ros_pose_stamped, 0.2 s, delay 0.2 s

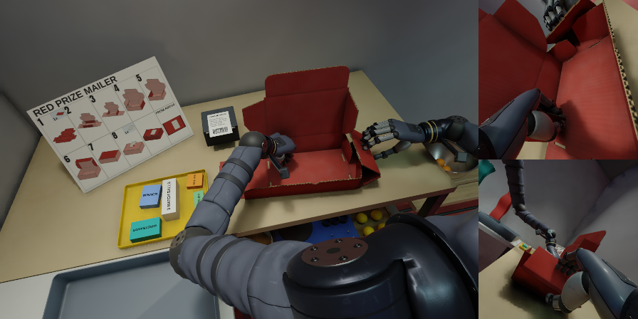R 485 -136 70, 18 76 -63, 15 61 78, 51, tips 15 14 124, 21 80 125, 4 80 125, -12 80 122, -28 83 109. L 583 104 18, 24 1 -97, -36 93 -8, 0, tips 16 -40 124, 21 -52 125, 5 -51 124, -13 -48 122, -25 -49 108. Base. Camera 7 307 739, 66 -8 -75, -26 -96 -13
right_pose: {position: {x: 0.4848, y: -0.1363, z: 0.0700}, orientation: {x: 0.107, y: 0.896, z: 0.429, w: 0.052}}
right_gripper: {position: 0.0512}
right_thumb: {thumb_x: 0.0150, thumb_y: 0.0137, thumb_z: 0.1241}
right_index: {index_x: 0.0207, index_y: 0.0799, index_z: 0.1254}
right_middle: {middle_x: 0.0038, middle_y: 0.0800, middle_z: 0.1251}
right_ring: {ring_x: -0.0121, ring_y: 0.0805, ring_z: 0.1219}
right_little: {little_x: -0.0278, little_y: 0.0829, little_z: 0.1093}
left_pose: {position: {x: 0.5834, y: 0.1044, z: 0.0184}, orientation: {x: -0.186, y: 0.975, z: -0.017, w: 0.118}}
left_gripper: {position: 0.0000}
left_thumb: {thumb_x: 0.0161, thumb_y: -0.0398, thumb_z: 0.1237}
left_index: {index_x: 0.0214, index_y: -0.0520, index_z: 0.1250}
left_middle: {middle_x: 0.0047, middle_y: -0.0507, middle_z: 0.1243}
left_ring: {ring_x: -0.0130, ring_y: -0.0484, ring_z: 0.1216}
left_little: {little_x: -0.0254, little_y: -0.0489, little_z: 0.1085}
base: {forward: 0.0000, left: 0.0000, turn_left: 0.000}

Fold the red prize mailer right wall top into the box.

right_pose: {position: {x: 0.4952, y: -0.1029, z: 0.0801}, orientation: {x: 0.111, y: 0.915, z: 0.385, w: 0.044}}
right_gripper: {position: 0.0518}
right_thumb: {thumb_x: 0.0154, thumb_y: 0.0132, thumb_z: 0.1241}
right_index: {index_x: 0.0209, index_y: 0.0791, index_z: 0.1250}
right_middle: {middle_x: 0.0038, middle_y: 0.0804, middle_z: 0.1253}
right_ring: {ring_x: -0.0121, ring_y: 0.0804, ring_z: 0.1219}
left_pose: {position: {x: 0.5793, y: 0.1078, z: -0.0041}, orientation: {x: -0.183, y: 0.977, z: -0.005, w: 0.106}}
left_thumb: {thumb_x: 0.0199, thumb_y: -0.0720, thumb_z: 0.1070}
left_index: {index_x: 0.0199, index_y: -0.0345, index_z: 0.1163}
left_middle: {middle_x: 0.0049, middle_y: -0.0433, middle_z: 0.1205}
left_ring: {ring_x: -0.0119, ring_y: -0.0436, ring_z: 0.1191}
left_little: {little_x: -0.0269, little_y: -0.0490, little_z: 0.1086}
base: {forward: 0.0000, left: 0.0000, turn_left: -0.001}
